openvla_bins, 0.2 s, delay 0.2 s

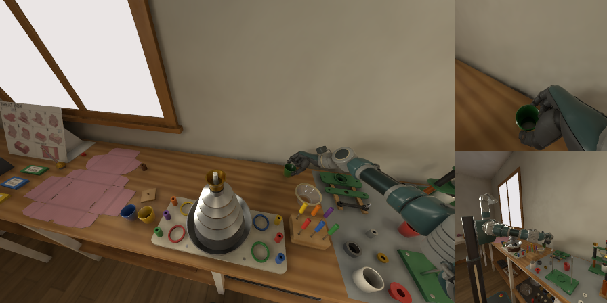R 299 80 720, -57 64 51, -7 -66 75, 30, tips 15 15 124, 15 76 125, 6 44 69, -10 40 62, -21 39 56. Base. Camera 606, 0 -75 -66

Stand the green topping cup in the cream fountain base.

110 139 99 128 124 124 41 128 128 128 128 128 128 128 128 126 128 128 127 128 128 127 128 128 128
